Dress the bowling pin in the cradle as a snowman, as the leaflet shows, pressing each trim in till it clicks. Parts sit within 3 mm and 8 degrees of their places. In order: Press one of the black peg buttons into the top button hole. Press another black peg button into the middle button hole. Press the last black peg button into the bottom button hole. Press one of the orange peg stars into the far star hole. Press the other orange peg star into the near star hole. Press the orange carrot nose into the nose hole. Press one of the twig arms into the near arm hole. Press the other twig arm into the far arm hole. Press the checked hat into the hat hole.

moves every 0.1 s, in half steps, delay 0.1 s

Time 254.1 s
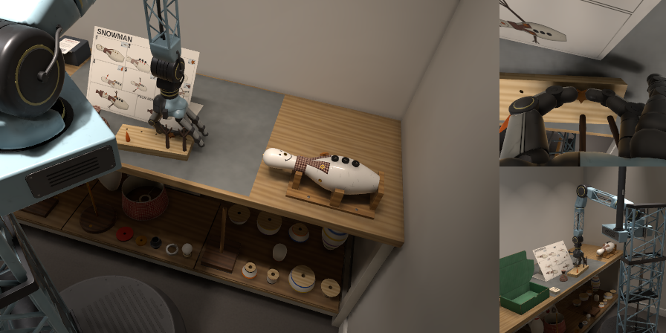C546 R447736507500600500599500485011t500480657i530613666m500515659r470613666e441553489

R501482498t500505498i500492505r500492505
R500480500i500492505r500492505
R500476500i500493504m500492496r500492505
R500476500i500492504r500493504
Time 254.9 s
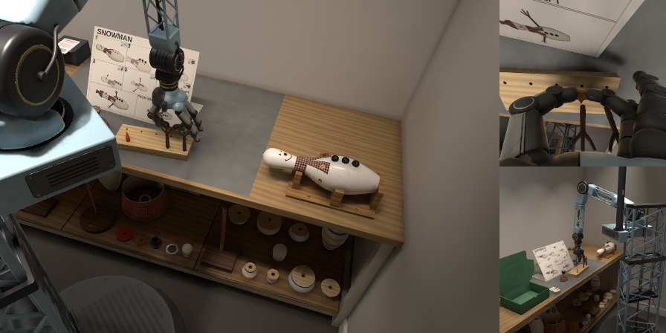C546 R447729506500600500599500485011t500480657i530596676m500514660r470599675e440546486

Rr500497501
R507492498500498500500
R517476499502496499500
R538462499506490494500
R562456496512484487500
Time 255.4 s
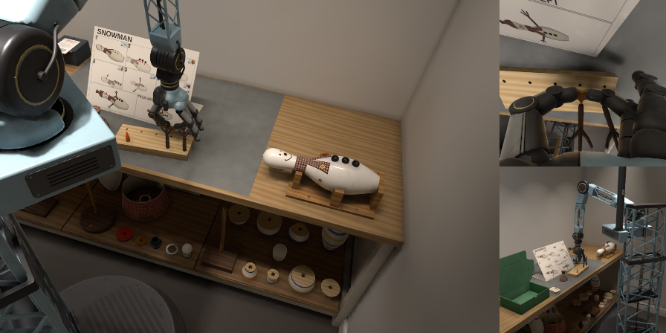C546 R449727506501600501599499487011t500480657i530595676m500514660r470596676e441544485

R582454492516478482500
R596456486519476479500
R602460481517476478500
R603464477515476477500e511480485
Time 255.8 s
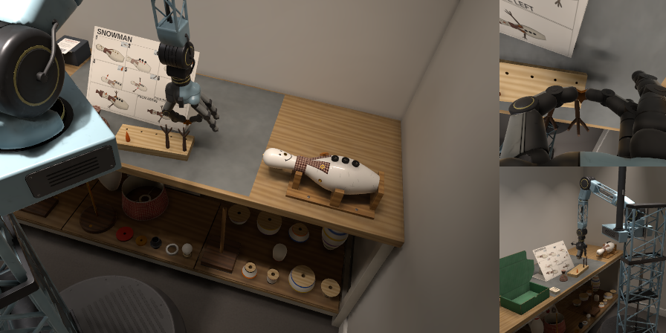C546 R462719506510599510600490499011t500480657i530595676m500514660r470595676e443536481

R602468473513476477500e512488487
R602470468513478479500e518492489
R605472465511480478500e524496489
R604476463509480478500
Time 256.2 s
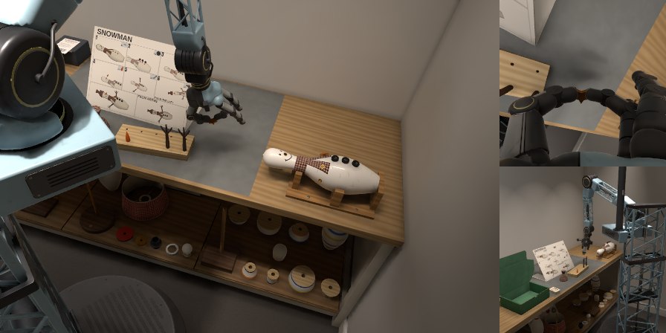C546 R487711500523594525595473516011t500480657i530595676m500514660r470595676e448532477

R600478460506480479500
R600478455504478480500
R601480451502480480500
R599484449502480480500e538518491
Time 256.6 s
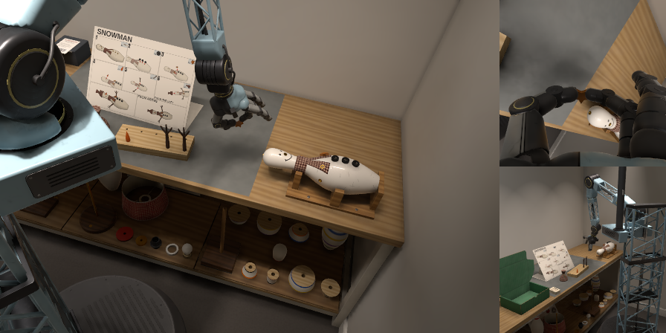C546 R505706493531589533588460527011t500480657i530595676m500514660r470595676e456532474

R598486446500480481500e541520490
R597490442499482483500e546520485
R596492440497482482500
R595492437496482484500
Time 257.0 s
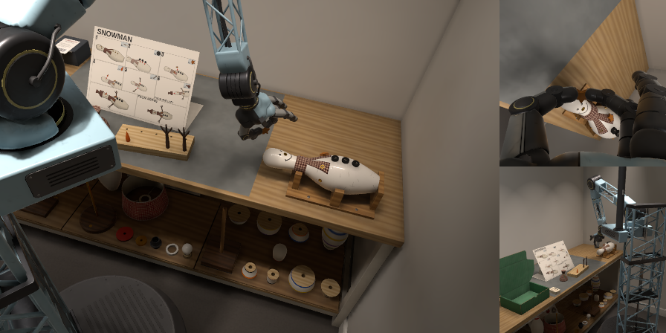C546 R529702481538584538575448541011t500480657i530595676m500514660r470595676e465536470

R591494434495482484500e553524479
R591498430494482486500e550530482
R586504430492482485500e550536482
R585510428490482486500e550540480
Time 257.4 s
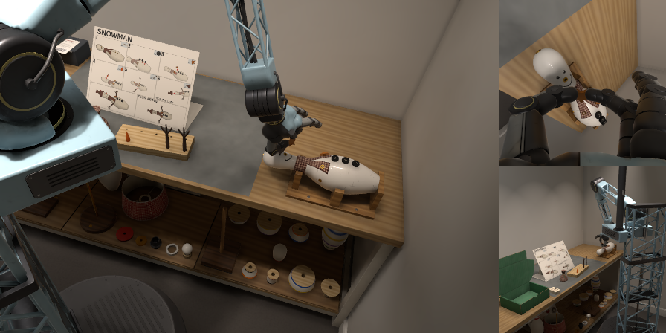C546 R548701467541581541562442552011t500480657i530595676m500514660r470595676e476541466

R576512436491486487500
R559516451495490490500
R539516470498494493500
R522514484
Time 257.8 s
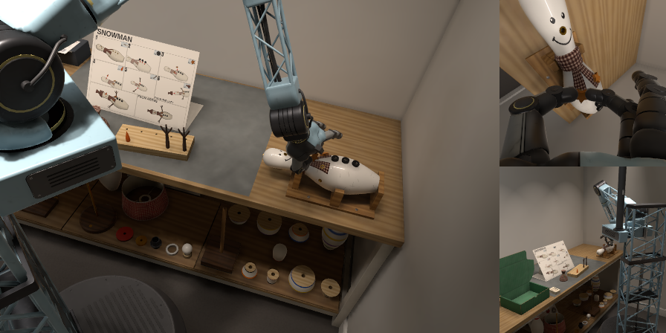C546 R564704454544580541551441562011t500480657i530595676m500514660r470595676e486549462

R511510493
R507508498
hold
hold
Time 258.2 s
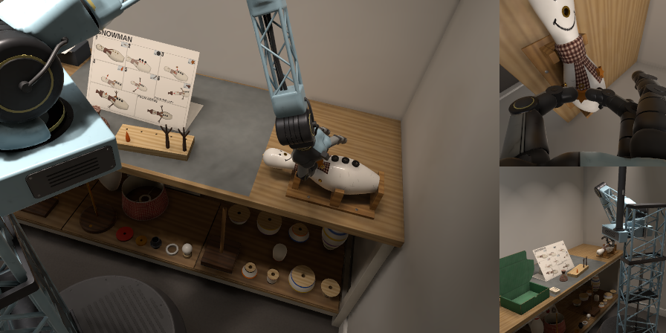C546 R567706452544580541549440563011t500480657i530595676m500514660r470595676e489552461

hold
R505508504
R510518507501502498500
R512522508
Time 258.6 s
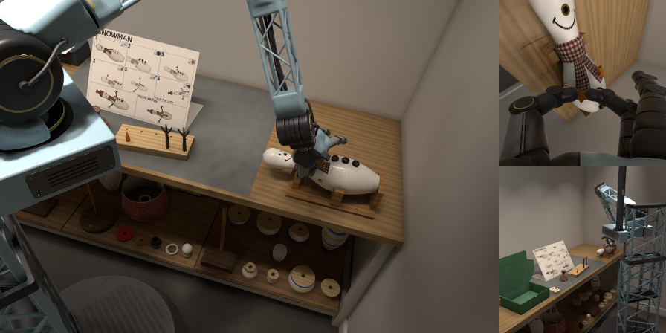C546 R568707452544580541549440563011t500480657i530595676m500514660r470595676e489553461

R510520509501500498500
R508514507
R506510506
R505508506
